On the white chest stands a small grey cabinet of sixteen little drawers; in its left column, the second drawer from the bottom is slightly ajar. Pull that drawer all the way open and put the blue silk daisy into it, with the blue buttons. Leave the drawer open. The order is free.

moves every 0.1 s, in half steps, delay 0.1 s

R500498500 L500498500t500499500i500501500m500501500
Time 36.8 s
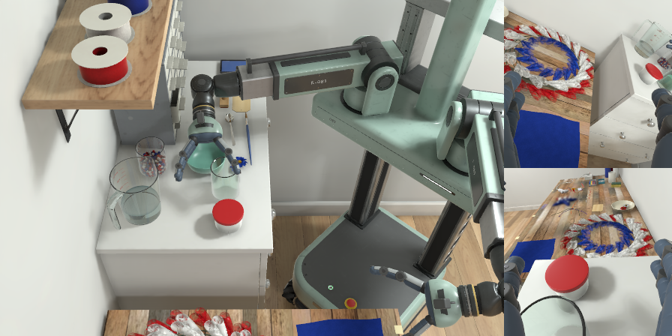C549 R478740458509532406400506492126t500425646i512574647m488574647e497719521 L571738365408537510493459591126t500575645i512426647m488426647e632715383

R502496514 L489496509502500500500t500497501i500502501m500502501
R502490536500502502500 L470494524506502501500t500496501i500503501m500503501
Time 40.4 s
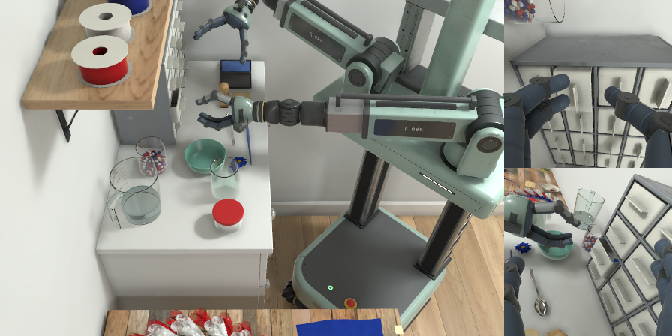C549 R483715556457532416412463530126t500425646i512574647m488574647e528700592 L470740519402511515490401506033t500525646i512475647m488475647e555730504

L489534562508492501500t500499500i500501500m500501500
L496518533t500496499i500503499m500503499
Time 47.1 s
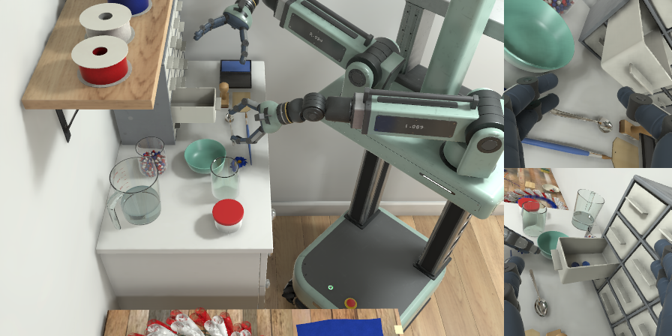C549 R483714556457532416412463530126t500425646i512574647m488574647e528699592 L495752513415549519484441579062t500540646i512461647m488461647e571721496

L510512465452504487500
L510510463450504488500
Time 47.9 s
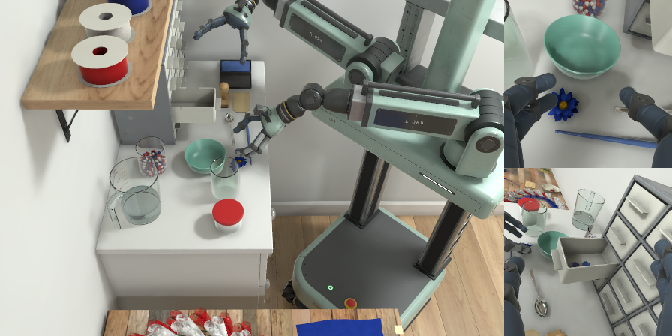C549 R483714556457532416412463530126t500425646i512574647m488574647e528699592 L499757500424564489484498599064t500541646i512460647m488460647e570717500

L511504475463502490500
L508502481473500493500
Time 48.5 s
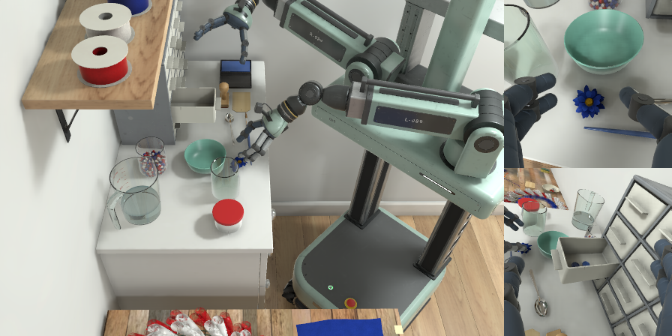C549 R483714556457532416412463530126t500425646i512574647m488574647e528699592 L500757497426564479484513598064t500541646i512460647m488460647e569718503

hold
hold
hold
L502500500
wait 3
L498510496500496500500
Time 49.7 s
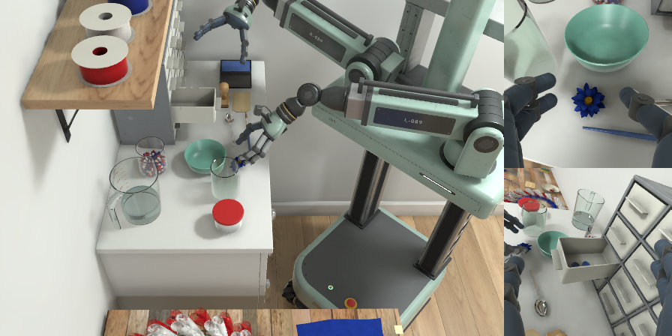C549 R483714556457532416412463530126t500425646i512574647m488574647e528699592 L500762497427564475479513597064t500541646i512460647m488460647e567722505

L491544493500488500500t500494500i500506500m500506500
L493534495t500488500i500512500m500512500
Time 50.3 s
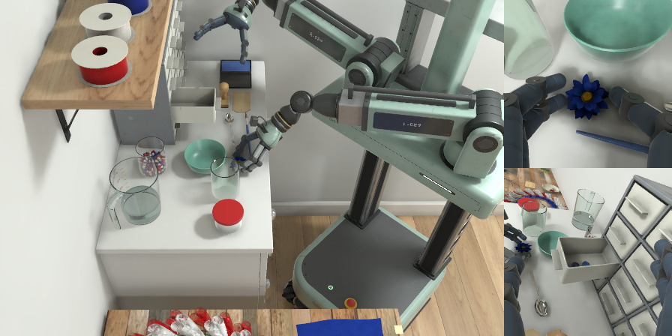C549 R483714556457532416412463530126t500425646i512574647m488574647e528699592 L498770496429564470472513595044t500531646i512470647m488470647e565728507

Lt500495499i500504499m500504499
hold
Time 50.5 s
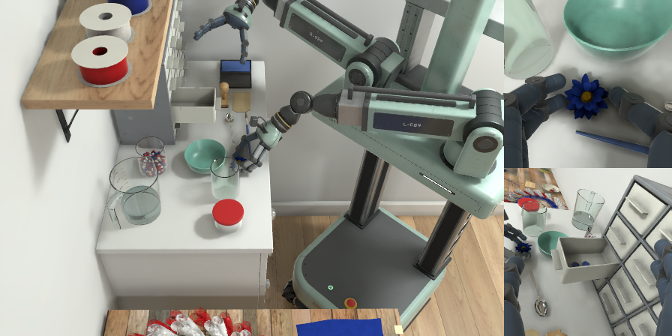C549 R483714556457532416412463530126t500425646i512574647m488574647e528699592 L498770496429564470472513595040t500528645i512473646m488471646e565728507

Lt500498500
Lm500504500
hold
L502490498t500498500
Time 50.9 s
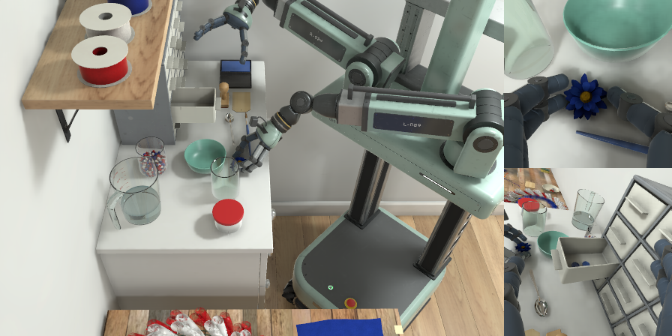C549 R483714556457532416412463530126t500425646i512574647m488574647e528699592 L498770496429564470472513595039t500528645i512473646m488471646e565728507

L504480500i500501500
L508460501
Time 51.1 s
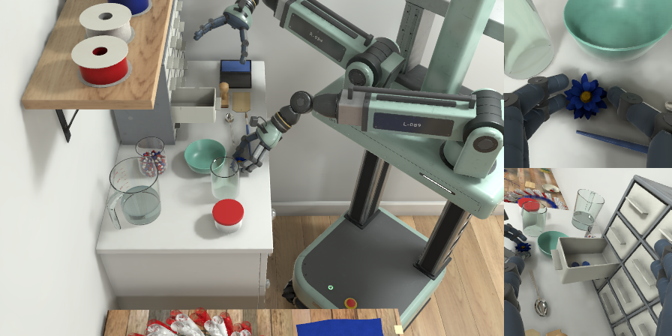C549 R483714556457532416412463530126t500425646i512574647m488574647e528699592 L498769496429564470472513595039t500528645i512473646m488471647e565727507

L512444503t500497499
L515436504i500501500
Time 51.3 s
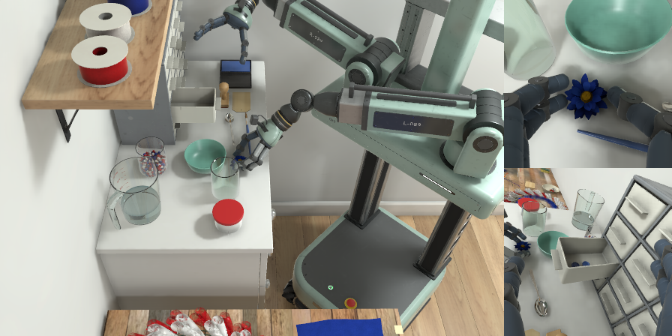C549 R483714556457532416412463530126t500425646i512574647m488574647e528699592 L499765497429564470472513595038t500528645i512474646m488472647e566724507

L513444505m500504499
L508462501
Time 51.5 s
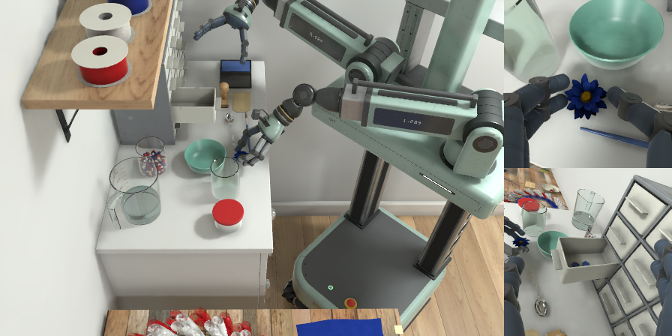C549 R483714556457532416412463530126t500425646i512574647m488574647e528699592 L500761497429564471473513595038t500528645i512474646m488471647e567720507

L504478500t500498500
L502492498
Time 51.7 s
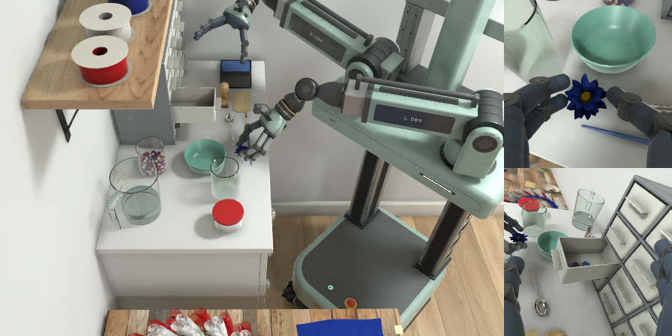C549 R483714556457532416412463530126t500425646i512574647m488574647e528699592 L500758497429564471472513595037t500528645i512474646m488472646e568718507

hold
hold
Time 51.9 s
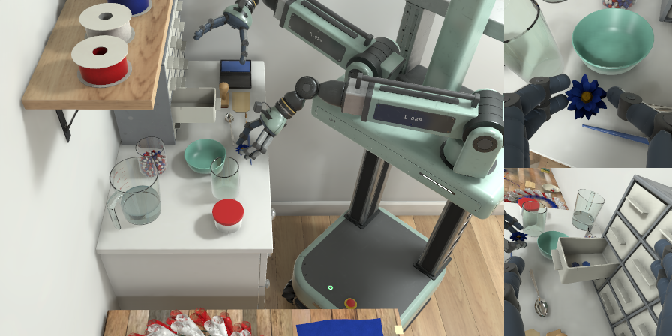C549 R483714556457532416412463530126t500425646i512574647m488574647e528699592 L500758497429564471472513595037t500528645i512474646m488472646e568718507

L492484503498508498500
L483466510496516496500
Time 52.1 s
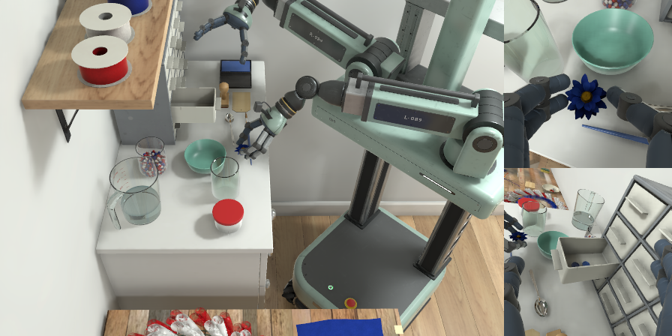C549 R483714556457532416412463530126t500425646i512574647m488574647e528699592 L500757498429564471473514595037t500528645i512475646m488472646e567718507

L472442517491528493500
L465428524489536491500t500497499i500501500
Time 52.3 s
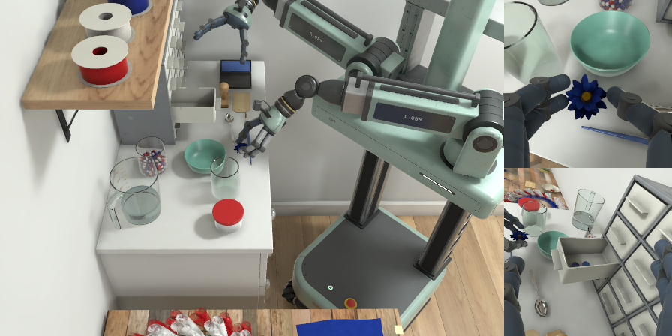C549 R483714556457532416412463530126t500425646i512574647m488574647e528699592 L499755498429565473477515596037t500528645i512475646m488472646e566714507

L457418529487542491500
L454416533487546491500
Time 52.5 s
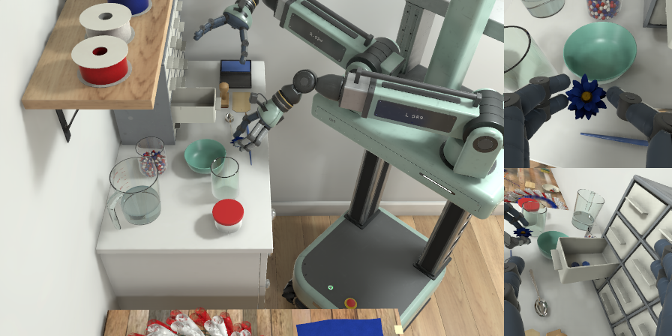C549 R483714556457532416412463530126t500425646i512574647m488574647e528699592 L495747502428566480491520598036t500527645i512475646m488472646e563709507

L454420533487546491500
L454426535487548489500t500498500
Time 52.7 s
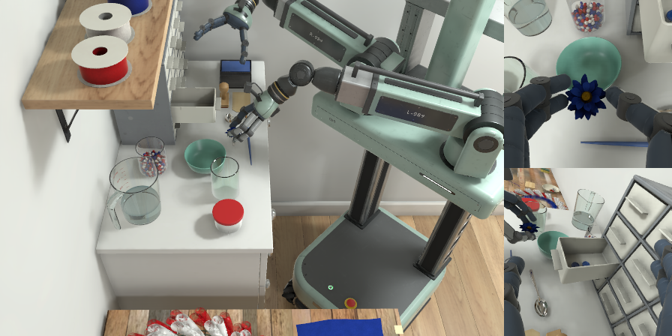C549 R483714556457532416412463530126t500425646i512574647m488574647e528699592 L491741505427567487504524597036t500527645i512475646m488472646e559703506

L452434538487548489500
L450442540485548490500
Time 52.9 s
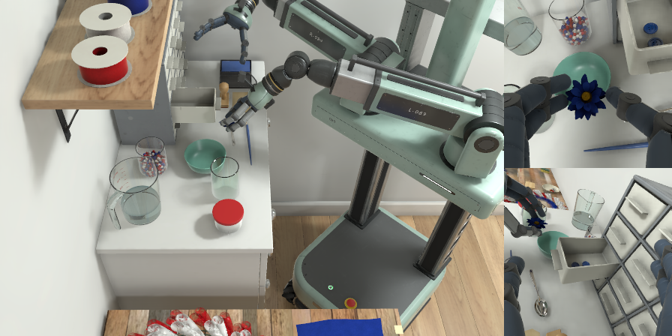C549 R483714556457532416412463530126t500425646i512574647m488574647e528699592 L488736507428569492515526595036t500527645i512475646m488472646e555697505

L450452542487546491500m500504500
L451460546487546491500
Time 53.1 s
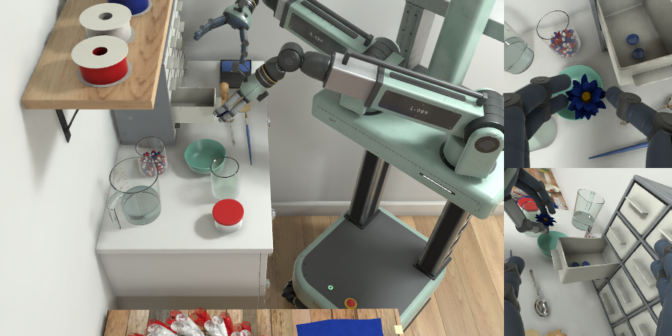C549 R483714556457532416412463530126t500425646i512574647m488574647e528699592 L483731512430571500531530590036t500527645i512475646m488473646e550693506

L449468548487546491500t500497499
L447476550487548491500i500501500
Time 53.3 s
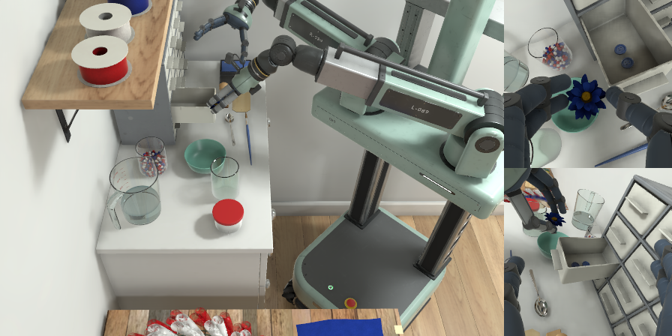C549 R483714556457532416412463530126t500425646i512574647m488574647e528699592 L480729515431573505540532586036t500527645i512475646m488473647e544689506

L446484553487548491500
L446492553489548491500
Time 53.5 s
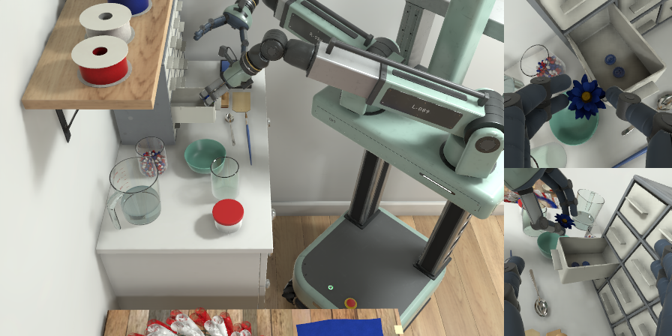C549 R483714556457532416412463530126t500425646i512574647m488574647e528699592 L476727519435575511552534578035t500526645i512476646m488473647e538687507

L447502550491544491500
L451512546491538493500
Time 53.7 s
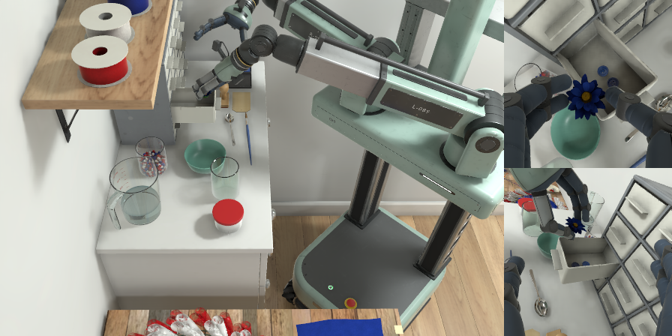C549 R483714556457532416412463530126t500425646i512574647m488574647e528699592 L471727524438577517563535569035t500526645i512476646m488473647e531685508

L458526535493528495500
L465538524496518496500
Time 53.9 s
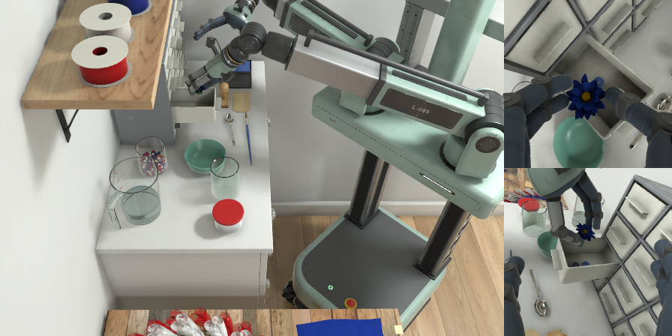C549 R483714556457532416412463530126t500425646i512574647m488574647e528699592 L467728528442579521571535561034t500526645i512476646m488473647e525686510

L471550511
L474556505
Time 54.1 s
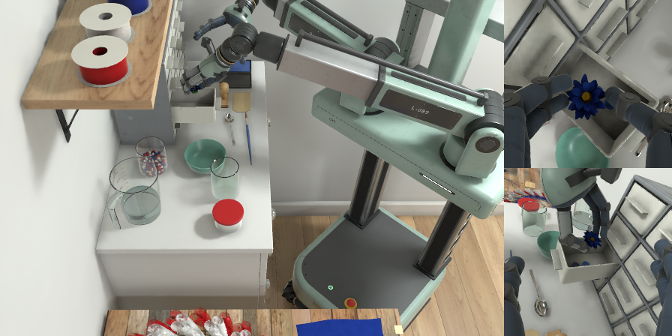C549 R483714556457532416412463530126t500425646i512574647m488574647e528699592 L464733531445580523574535557034t500526645i512476646m488473647e522689511

L478554501t500498500
L480552500
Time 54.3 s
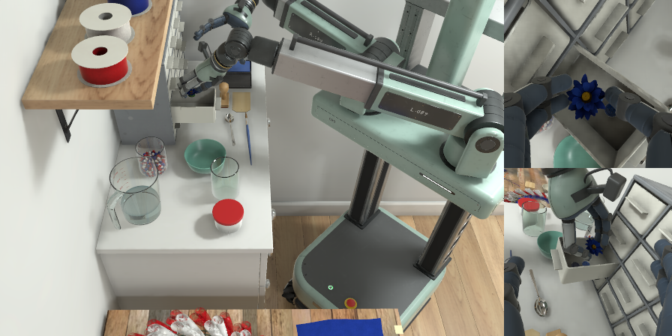C549 R483714556457532416412463530126t500425646i512574647m488574647e528699592 L462736531445580523575535557034t500526645i512476646m488473647e520693511

L482544500t500499500
L484538500i500499500
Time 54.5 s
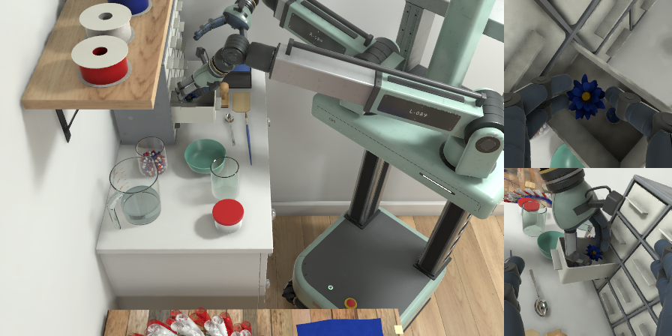C549 R483714556457532416412463530126t500425646i512574647m488574647e528699592 L460742531445580523575535557034t500526645i512476646m488473647e518696511

L488530499i500499501
L492522499t500499500m500502500
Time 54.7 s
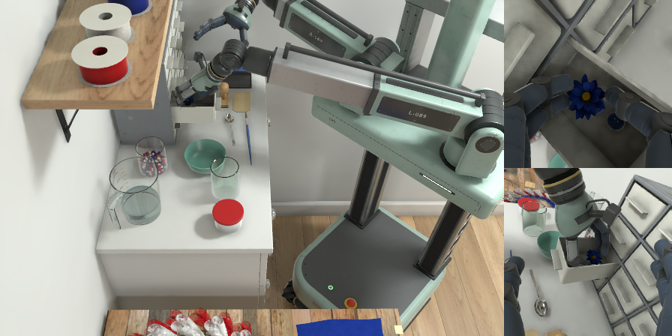C549 R483714556457532416412463530126t500425646i512574647m488574647e528699592 L459744531445580523575535557035t500526645i512476646m488473647e517699511

hold
Lm500502499
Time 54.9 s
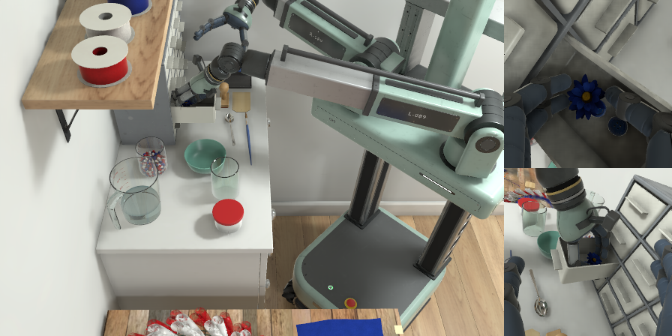C549 R483714556457532416412463530126t500425646i512574647m488574647e528699592 L458746532445580523574535557035t500527645i512475647m488473647e516700511

Lt500499500
hold
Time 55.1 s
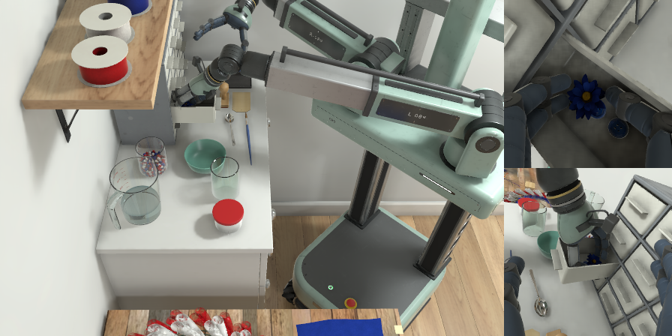C549 R483714556457532416412463530126t500425646i512574647m488574647e528699592 L458746532444580523574535557035t500527645i512475647m488474647e516700511

Lm500501500
hold
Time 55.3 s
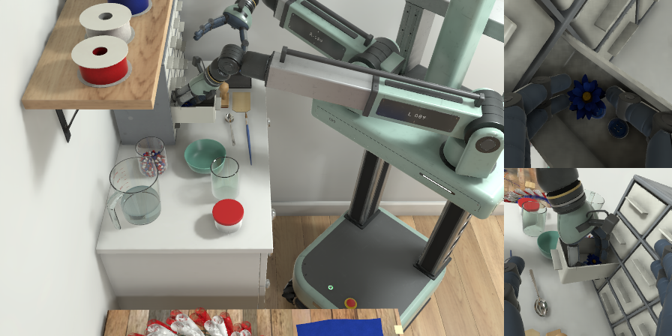C549 R483714556457532416412463530126t500425646i512574647m488574647e528699592 L458746532444580523574535557035t500527646i512475647m488474646e516700511

hold
hold
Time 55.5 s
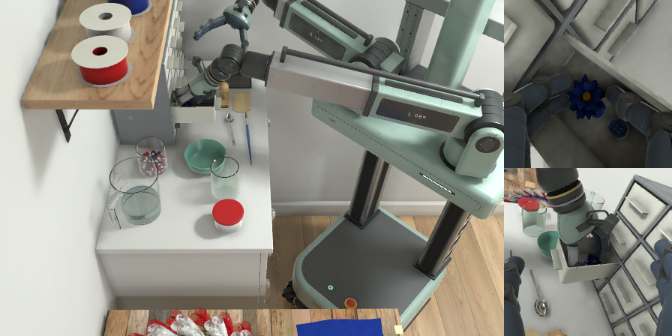C549 R483714556457532416412463530126t500425646i512574647m488574647e528699592 L458746532444580523574535557036t500527646i512475647m488473647e516700511

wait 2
Lt500499500m500501500
Lt500499500m500501500
Lt500502500i500498500m500498500
Lt500505500i500495500m500495500
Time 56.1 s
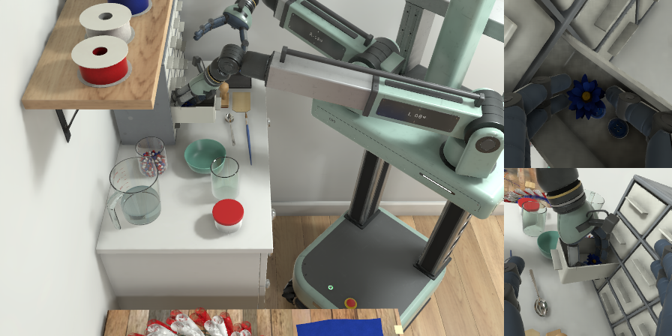C549 R483714556457532416412463530126t500425646i512574647m488574647e528699592 L458746532444580523574535557037t500528646i512474647m488472647e516700511

Lt500508500i500492500m500492500
Lt500506500m500495500
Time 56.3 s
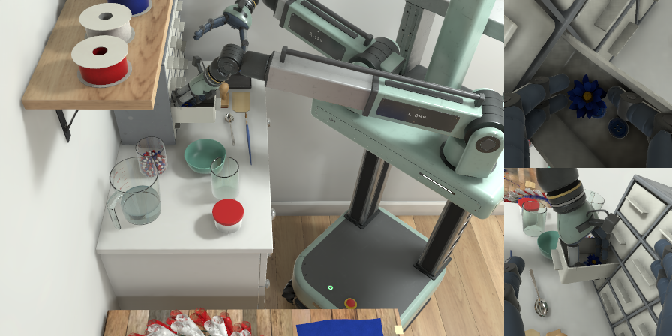C549 R483714556457532416412463530126t500425646i512574647m488574647e528699592 L458746532445580523574535557046t500532646i512472647m488468647e516700511

L500496498t500503500i500494500m500498500
Li500494500
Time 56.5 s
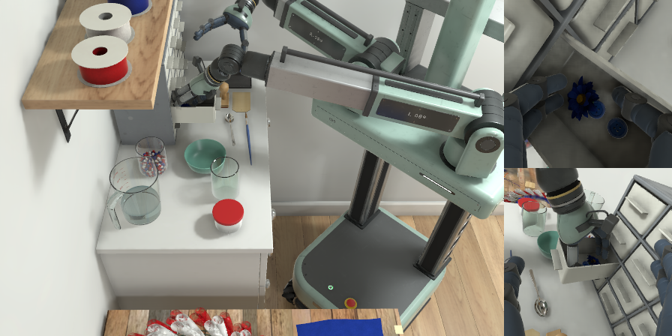C549 R483714556457532416412463530126t500425646i512574647m488574647e528699592 L458746532445580523574535557047t500534646i512471646m488467647e517700511

L502490496i500493500
L506482495
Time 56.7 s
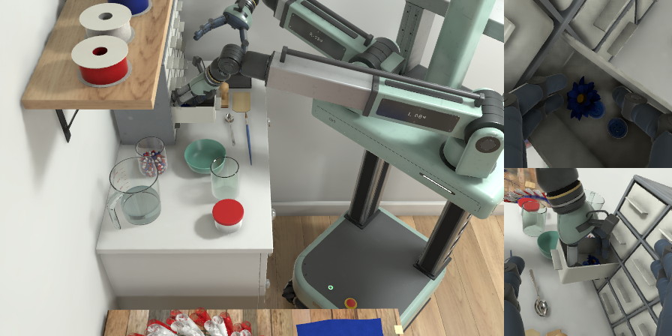C549 R483714556457532416412463530126t500425646i512574647m488574647e528699592 L459746532445580523575535557048t500534646i512471646m488467647e517700511

L511466495i500492501
L517448494i500492501
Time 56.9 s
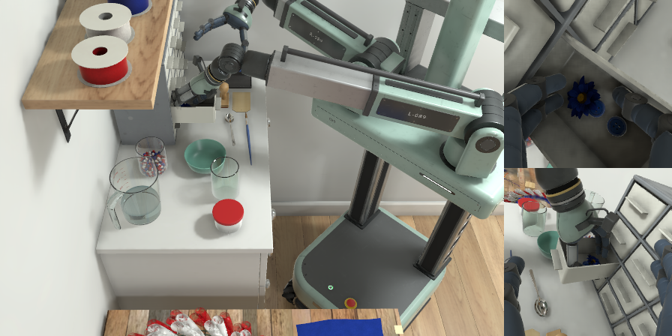C549 R483714556457532416412463530126t500425646i512574647m488574647e528699592 L459744531444580523574535557049t500534646i512468646m488467647e517698511

L526434495i500494500
L534420494500502500500
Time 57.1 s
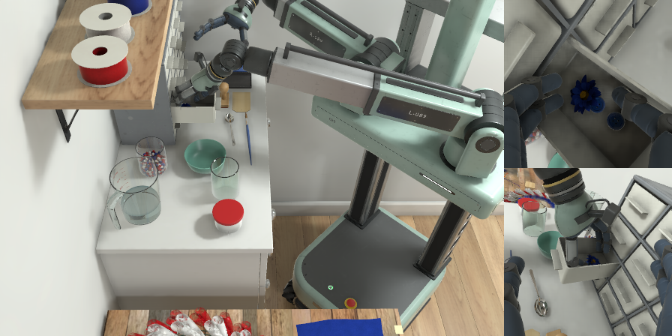C549 R483714556457532416412463530126t500425646i512574647m488574647e528699592 L462738531444580523574535557050t500534646i512467647m488467647e519695511

L543412493
L551412492
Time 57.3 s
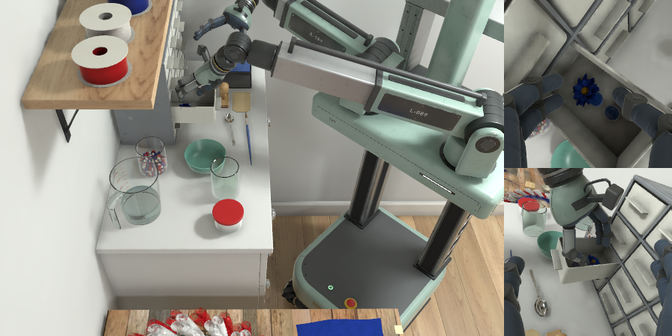C549 R483714556457532416412463530126t500425646i512574647m488574647e528699592 L464733531444580524574535557051t500534646i512465646m488467647e522689510

L560424495i500500501
L560438497i500503500
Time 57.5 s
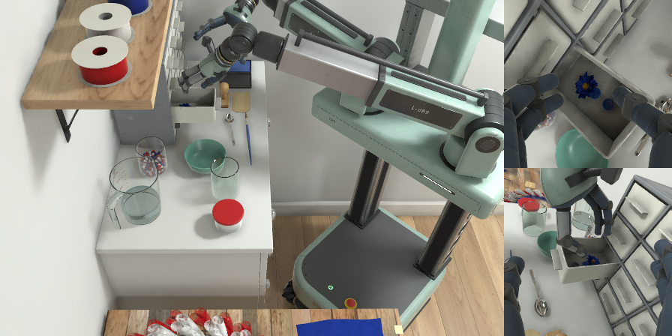C549 R483714556457532416412463530126t500425646i512574647m488574647e528699592 L468726530444580524575535556052t500534646i512463647m488467647e526684510

L550456498i500504500
hold
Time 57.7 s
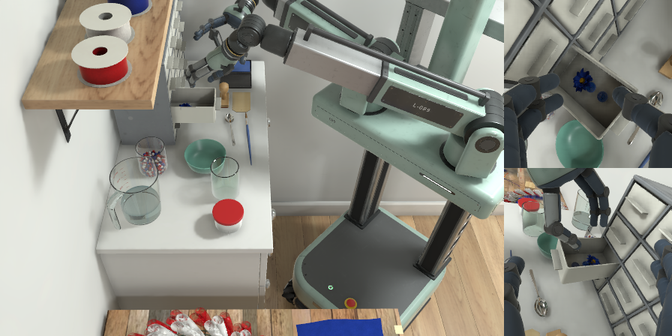C549 R483714556457532416412463530126t500425646i512574647m488574647e528699592 L474722530444580524575535556050t500534646i512466647m488467647e530680510

hold
hold
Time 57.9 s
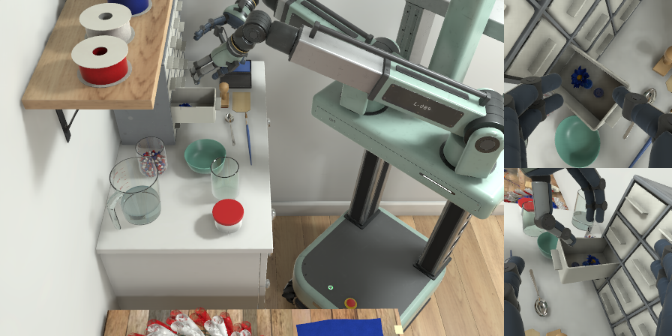C549 R483714556457532416412463530126t500425646i512574647m488574647e528699592 L475721530444580524575535556050t500534646i512466647m488467647e532679510

L502498498
hold
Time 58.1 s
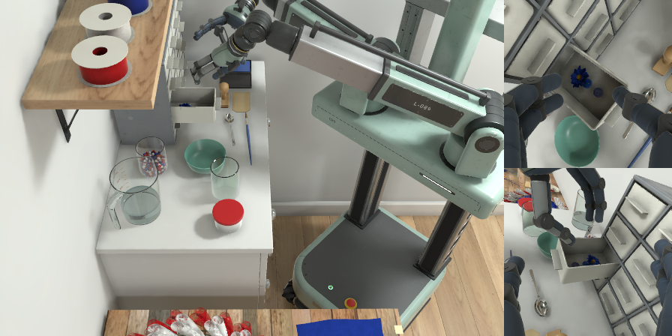C549 R483714556457532416412463530126t500425646i512574647m488574647e528699592 L475721531445580524575535556050t500534646i512466647m488467647e532679510

hold
hold
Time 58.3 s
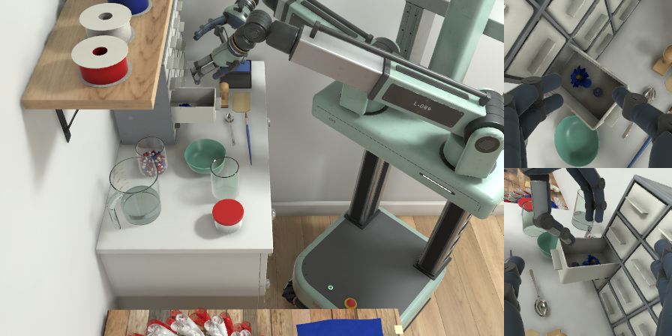C549 R483714556457532416412463530126t500425646i512574647m488574647e528699592 L475721531445580524575535556050t500534646i512466647m488467647e532679510

hold
hold
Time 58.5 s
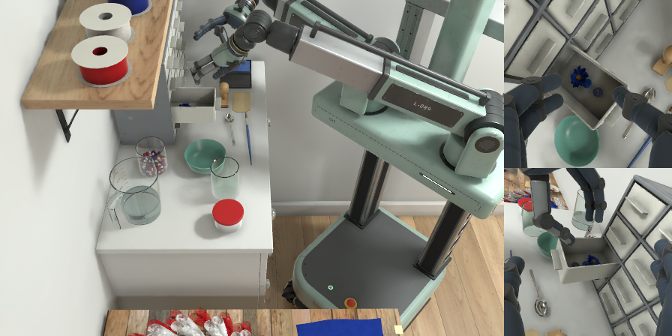C549 R483714556457532416412463530126t500425646i512574647m488574647e528699592 L475721530445580524575535556050t500534646i512466647m488467647e532679510

hold
hold
